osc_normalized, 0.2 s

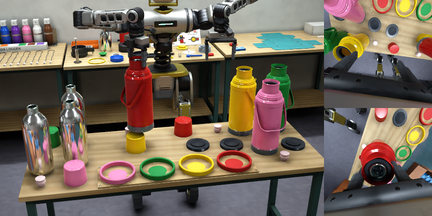R 446 -181 412, 1 1 -100, 79 62 1, 71. L 430 199 412, 0 0 -100, -8 -100 0, 110. Base. Camera 2176 -327 973, -90 13 -41, 15 99 -1

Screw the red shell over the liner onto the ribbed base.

[0.076, -0.054, -0.002, -0.005, 0.000, 0.577, -0.13, 0.000, 0.000, 0.000, 0.000, 0.000, 0.000, -1.00, 0.000, 0.000, 0.000]
